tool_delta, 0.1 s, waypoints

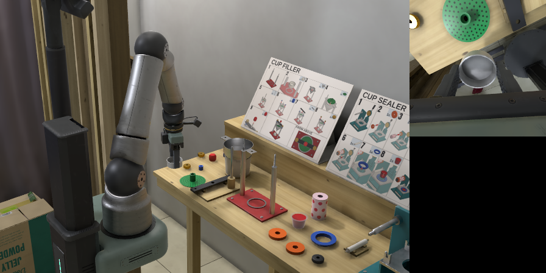R -108 967 1942, 1 100 1, 25 0 -97, 56. Camera 1075, 0 41 91, 100 0 0

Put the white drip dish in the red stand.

R513546476499500506498
